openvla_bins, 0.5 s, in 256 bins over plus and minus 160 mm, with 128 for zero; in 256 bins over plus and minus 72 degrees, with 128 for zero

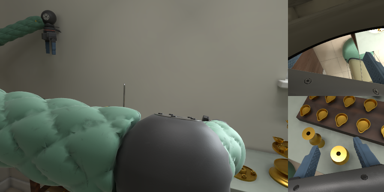R 204 227 831, -18 51 84, 98 0 21, 64. L -600 -282 1272, -6 97 24, 66 22 -72, 110. Base. Camera 500, 6 -97 -24

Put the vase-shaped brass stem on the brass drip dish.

126 155 133 128 128 128 149 128 128 128 128 128 128 255 128 128 128
